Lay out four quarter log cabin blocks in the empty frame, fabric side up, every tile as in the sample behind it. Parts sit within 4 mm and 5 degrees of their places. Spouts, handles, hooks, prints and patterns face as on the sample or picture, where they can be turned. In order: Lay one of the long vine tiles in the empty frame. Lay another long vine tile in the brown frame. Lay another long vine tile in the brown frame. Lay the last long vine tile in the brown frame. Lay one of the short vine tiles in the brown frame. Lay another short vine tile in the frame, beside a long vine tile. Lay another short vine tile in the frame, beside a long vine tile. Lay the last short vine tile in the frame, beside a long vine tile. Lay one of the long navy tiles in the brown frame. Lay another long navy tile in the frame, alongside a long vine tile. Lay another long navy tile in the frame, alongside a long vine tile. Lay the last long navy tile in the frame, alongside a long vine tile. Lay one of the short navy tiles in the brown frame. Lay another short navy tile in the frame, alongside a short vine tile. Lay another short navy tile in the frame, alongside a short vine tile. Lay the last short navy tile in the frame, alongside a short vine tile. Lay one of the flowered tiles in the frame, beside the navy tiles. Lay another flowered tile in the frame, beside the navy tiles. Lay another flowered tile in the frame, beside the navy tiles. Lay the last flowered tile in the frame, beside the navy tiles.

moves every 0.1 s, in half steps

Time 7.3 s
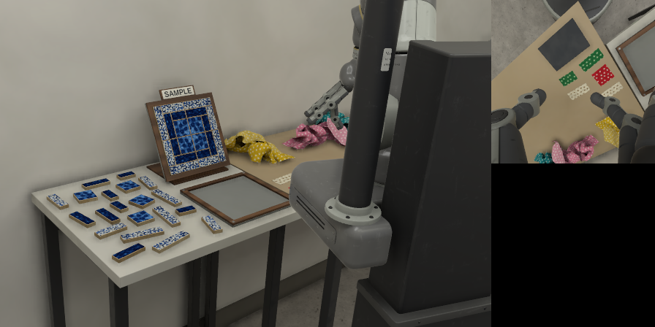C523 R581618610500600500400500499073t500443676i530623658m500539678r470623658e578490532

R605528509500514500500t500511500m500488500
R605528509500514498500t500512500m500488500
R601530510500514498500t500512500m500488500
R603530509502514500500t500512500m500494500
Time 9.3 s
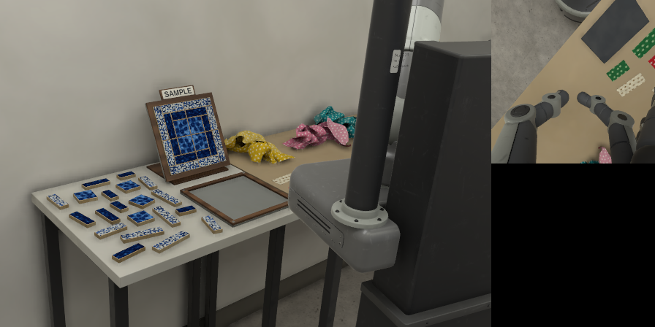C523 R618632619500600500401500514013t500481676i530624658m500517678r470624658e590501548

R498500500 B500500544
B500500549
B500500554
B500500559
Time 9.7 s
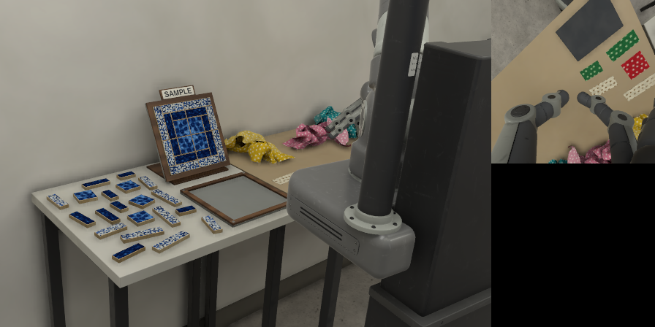C523 R596632623500600500400500499013t500481676i530625657m500517678r470625657e579501548

R498498500 B500500564
B500500568
B500500571
R500500500 B500500574
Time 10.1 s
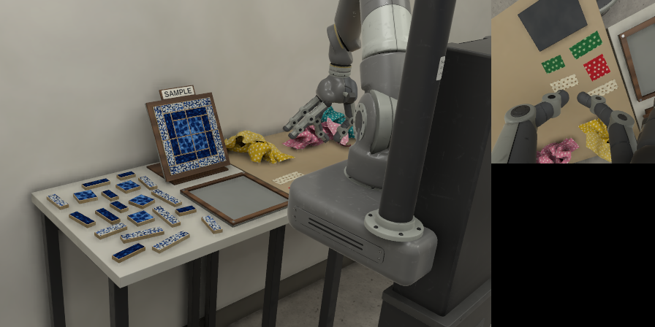C523 R565632623500600500402500479013t500481676i530625657m500517678r470625657e564501546

B500500577
B500500579
B500500580
B500500582
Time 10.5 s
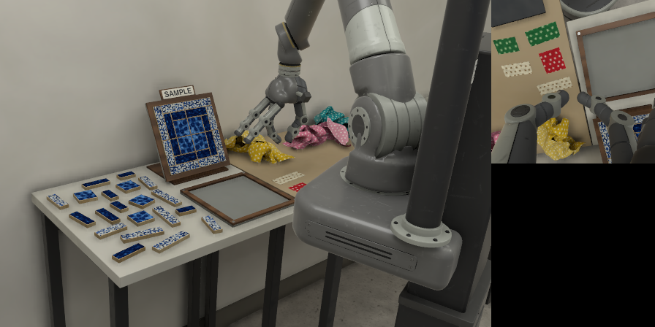C523 R534632616500600500409500458013t500481676i530625657m500517678r470625657e547501540

B500500582
B500500582
B500500582
B500500581
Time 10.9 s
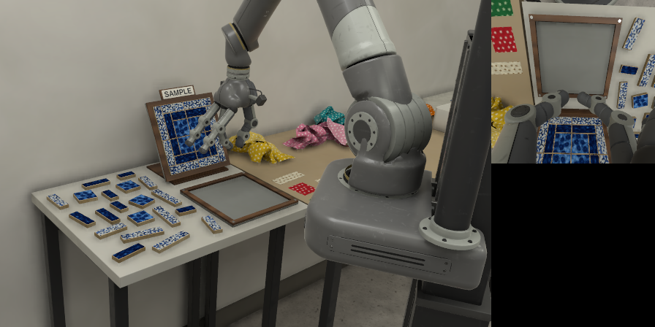C523 R496632597500600500425500434013t500481676i530625657m500517678r470625657e532501529

B500500579
B500500576
B500500574
R500500500 B500500572
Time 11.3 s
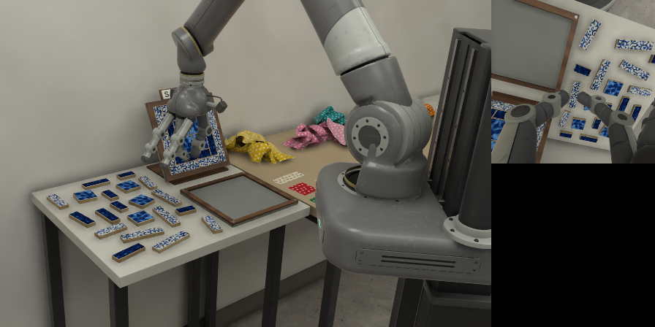C523 R470632573500600500443500418013t500481676i530625657m500517678r470625657e521501516

B500500568
B500500564
B500500560
B500500555
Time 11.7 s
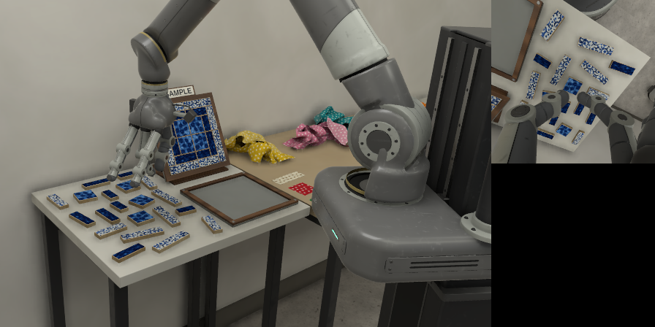C523 R452632549500600500461500408013t500481676i530625657m500517678r470625657e514501503

B500500550
B500500545
R502500502 B500500539
B500500533
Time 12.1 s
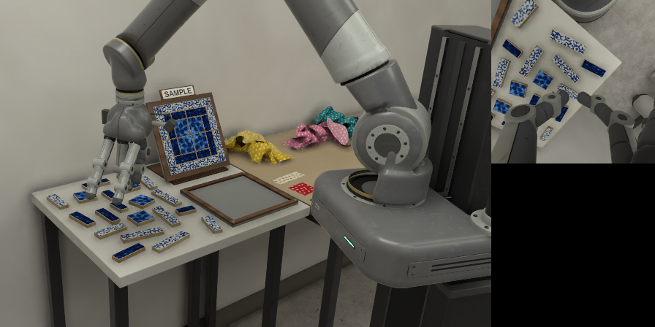C523 R443632530500600500474500403013t500481676i530625657m500517678r470625657e511501493

B500500526
B500500520
B500500514
R500500502 B500500508
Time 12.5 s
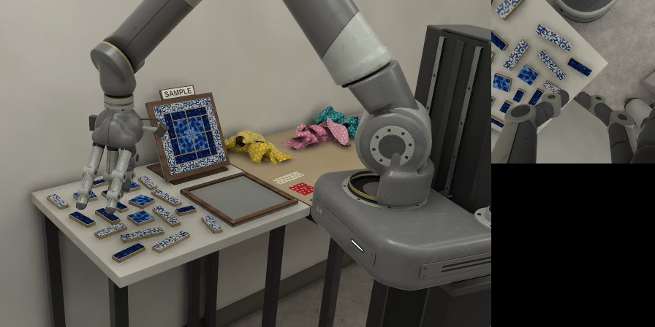C523 R440632521500600500481500402013t500481676i530625657m500517678r470625657e510501489

B501500500
B504500488
B509500474
R500500502 B514500461
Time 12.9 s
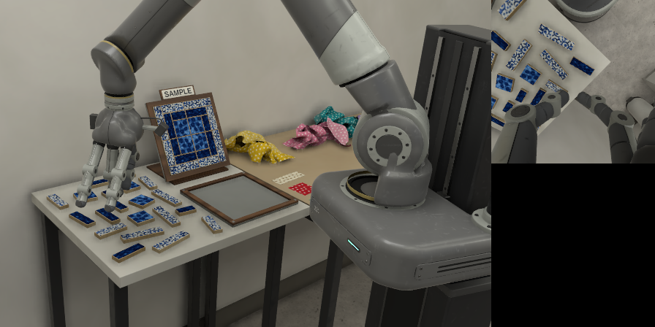C523 R440632525500600500477500403013t500481676i530625657m500517678r470625657e508501490

B519499449
R500500502 B522499439
B524499434
B525498430
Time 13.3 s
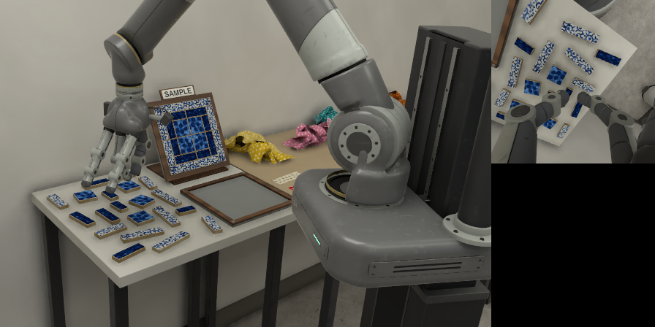C523 R442632547500600500460500408013t500481676i530625657m500517678r470625657e503501500

R500500502500502500500 B526498427
B525498431
B524498436
B522499442
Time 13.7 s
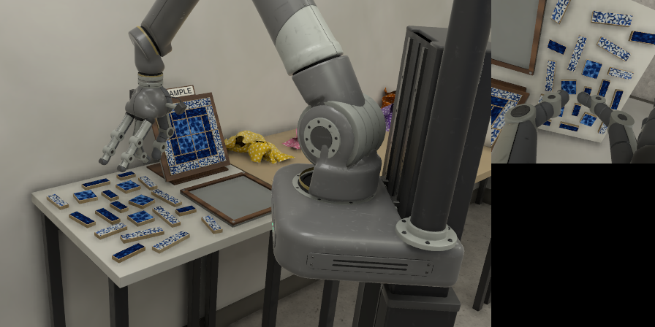C523 R450632573500600500441500420013t500481676i530625657m500517678r470625657e499501514

B518499452
R500500498 B513499462
B509499475
R500498498 B504500489
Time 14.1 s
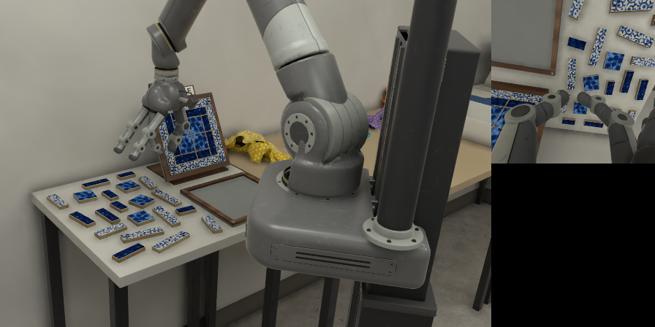C523 R457632586500600500431500427013t500481676i530625657m500517678r470625657e498501521

R496498496500498500500
hold
R502500500
hold
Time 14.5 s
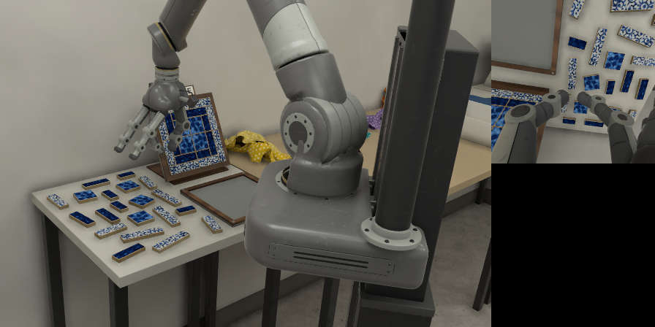C523 R456632585500600500432500427013t500481676i530625657m500517678r470625657e498501521

R500500500
hold
hold
R500512500
R498528500
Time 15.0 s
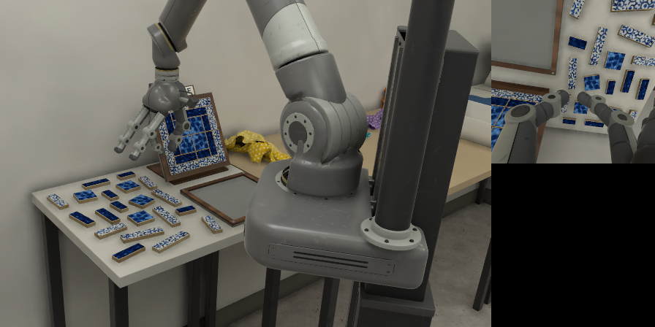C523 R456633585500600500432500427013t500481676i530625657m500517678r470625657e498501522

R498552500
R496570500
R496578500500498500500
R498574500
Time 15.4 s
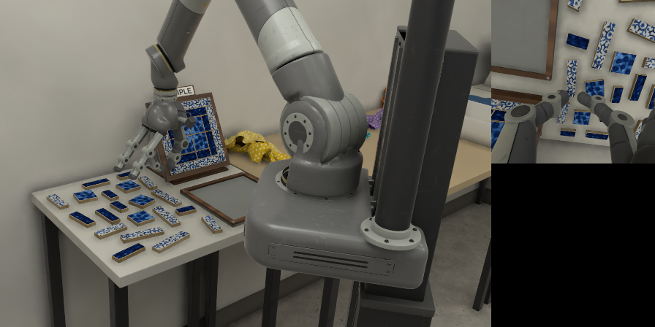C523 R456645586500600499432500427013t500481676i530625657m500517678r470625657e493508528

R498552500
R498530498
R500512498
hold
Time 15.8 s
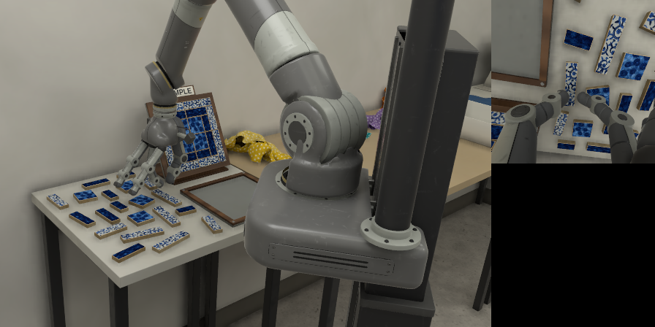C523 R455656585500600500432500426013t500481676i530625657m500517678r470625657e491512531

R500500500
hold
R500502500
R498516500502500500500
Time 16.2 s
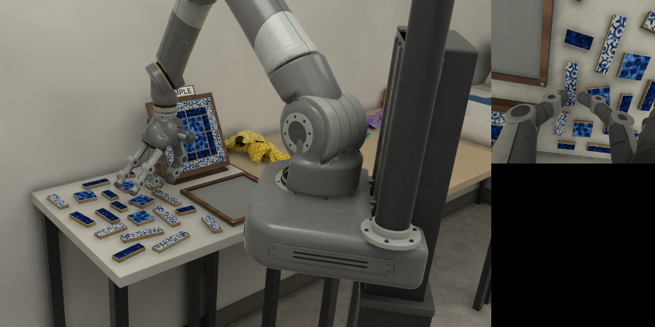C523 R455656585500600500432500426013t500481676i530625657m500517678r470625657e491513531

R498532498
R498534498
R500528500
R502520500
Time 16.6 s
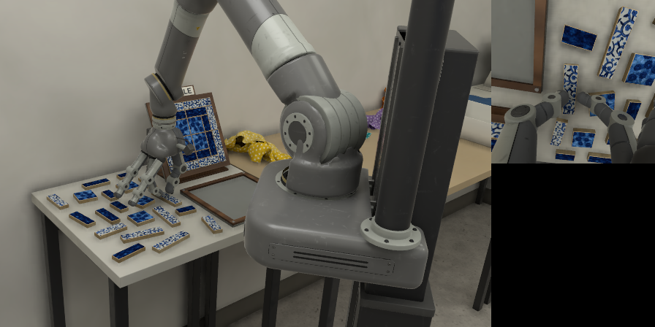C523 R455663585500600500432500426013t500481676i530625657m500517678r470625657e489516534

R500512500
R500506500
hold
R500502500t500499500
hold
Rt500504500m500496500
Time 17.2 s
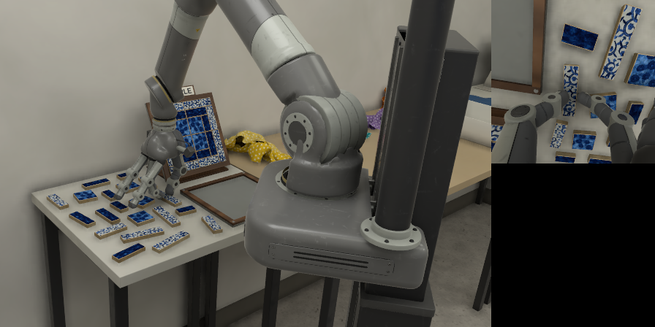C523 R455664585500600501432501426012t500481676i530625657m500517678r470625657e488517534

Rt500505500m500495500
hold
Rt500505500m500495500
Rt500499500m500495500
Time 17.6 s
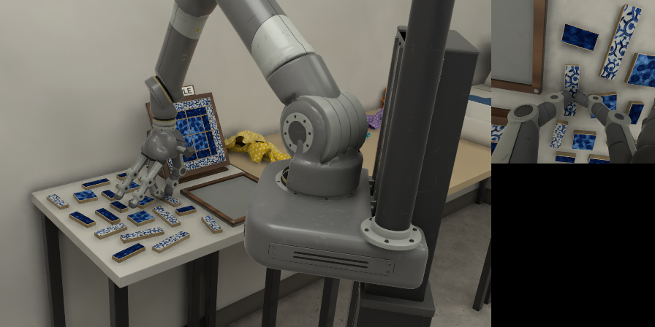C523 R455664585500600501432501426003t500486676i530625657m500512678r470625657e488517534

Rt500499500m500495500
Rt500502499m500498499
Rt500505498i500495505m500495497r500495505
Ri500493506r500493506
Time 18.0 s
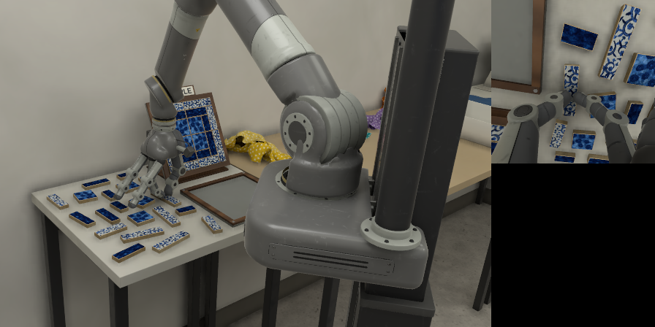C523 R455664585500600501432500426002t500485676i530624657m500510678r470624657e488517534

Ri500493506r500493506
Ri500493506r500493506
Ri500493505r500493505
hold
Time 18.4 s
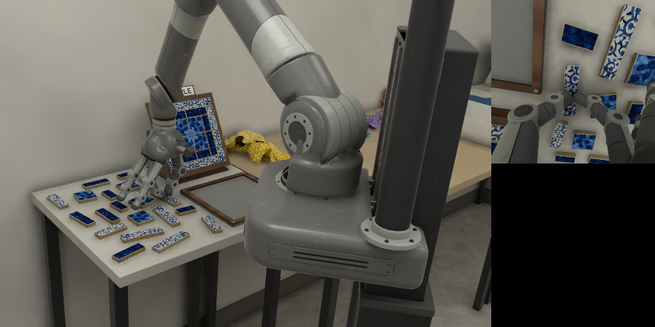C523 R455664585500600501432501426002t500485676i530617664m500511678r470617664e488517534

R500500500i500498502r500498502
R500488500i500496502r500496502
R508476500500502500500
R550470504500508500500
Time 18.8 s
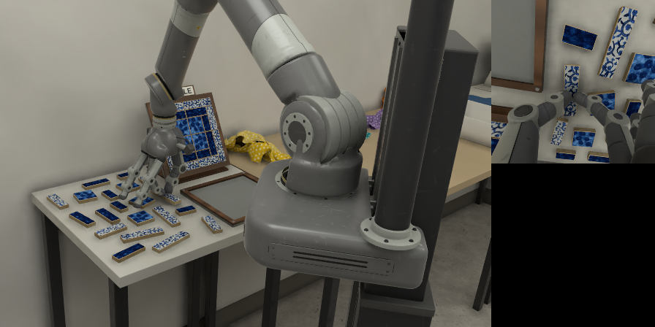C523 R455662585500600501432501427002t500485676i530610668m500511678r470610668e489516533

R593472510498514500500i500497502r500497502
R611480513498516500500
R603490511500514500500
R560496505500508500500
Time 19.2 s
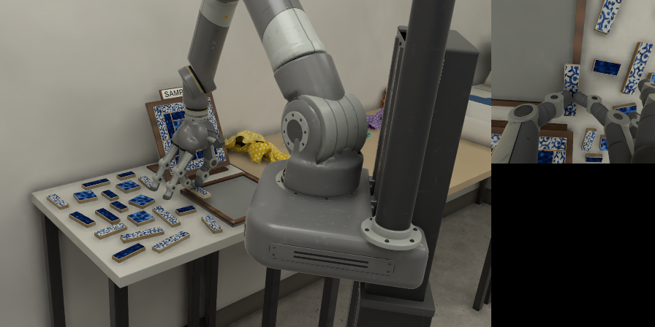C523 R477658588500600500424500435002t500485676i530607670m500511678r470607670e501509534

hold
R498500500
hold
R500502500
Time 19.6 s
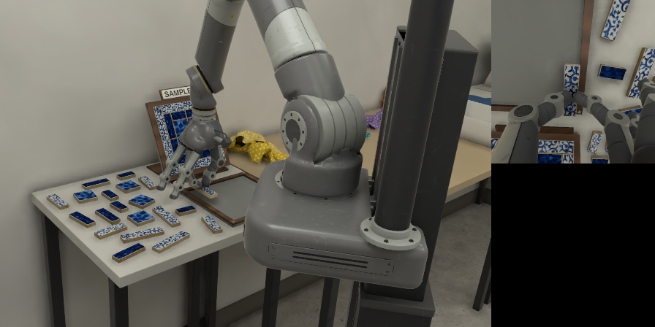C523 R479657588500600500424500435002t500485676i530607670m500511678r470607670e503508535

R500510500e488506501
R500518500500500498500e486512505
R500522500e490514510
R500522502e493514512
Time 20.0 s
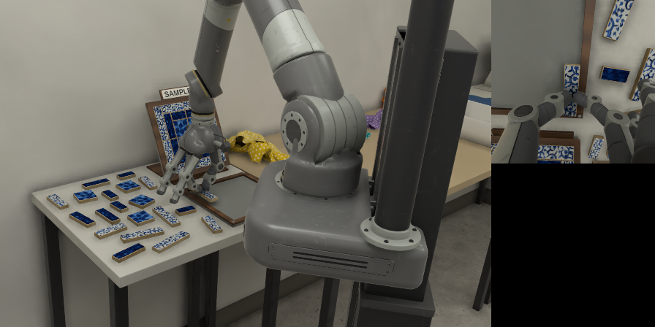C523 R480661588501600500424501435002t500485676i530607670m500511678r470607670e500510536

R496516500e494510508
R490506500e494506502
Re496502498
hold
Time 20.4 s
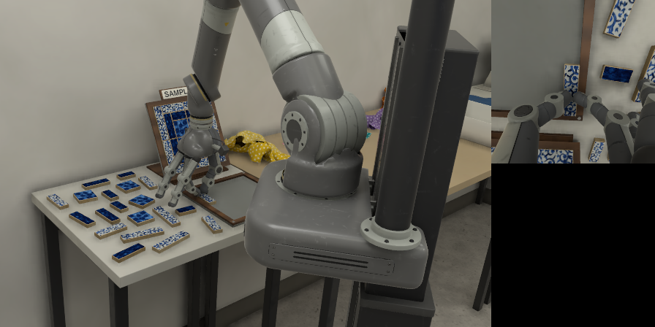C523 R479663588501600500424501435002t500485676i530607670m500511678r470607670e499512537

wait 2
Rt500504499i500501499m500496499r500501499
Rt500501499i500508494m500500499r500508494
Rt500497500i500516489m500505500r500516489
Rt500496500i500515489m500506500r500515489
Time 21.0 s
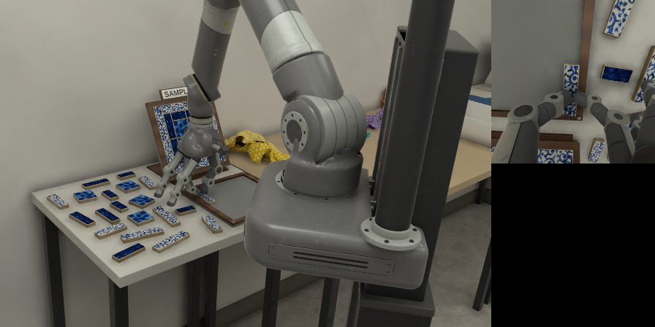C523 R478663588501600500424501435003t500485676i530614666m500511677r470614666e499512537

Rt500496500i500511491m500506501r500511491
R500500500
R500492500i500505496r500505496
R500480500i500503497r500503497
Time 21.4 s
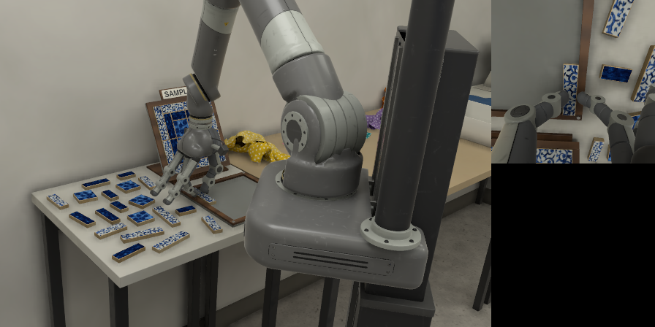C523 R478662588501600500424501435012t500481676i530621660m500517678r470621660e499512536

R498472494500504500500i500505496r500505496
R491472484500514500500i500502498r500502498
R481478469500530500500
R470484449500550500500
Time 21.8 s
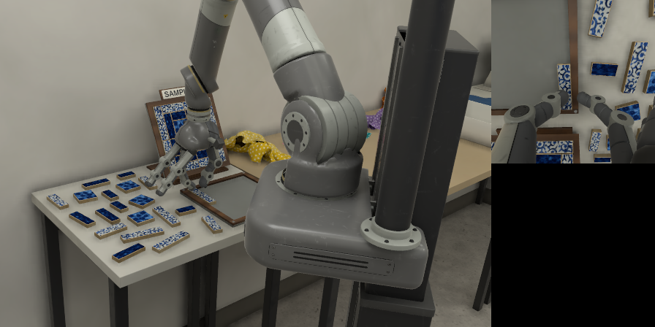C523 R476656585500600500416501445013t500481676i530625657m500517678r470625657e499507531

R463490434500562500500
R457496430500566500500
R457500428500568500500
R457500428500570500500
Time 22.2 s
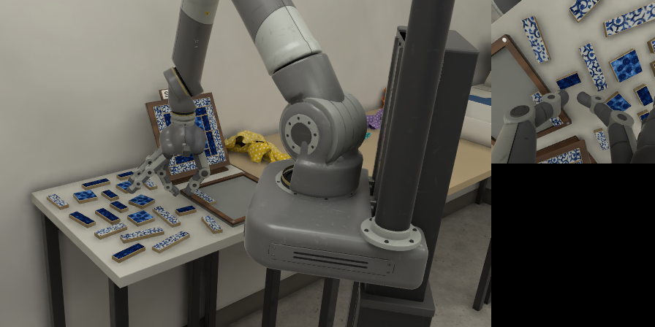C523 R467655569500600500400500493013t500481676i530625657m500517678r470625657e490504519

R459500428500570500500
R459500428500568500500e457498436
R457500430500568500500e459500432
R457500428500568500500e465502431
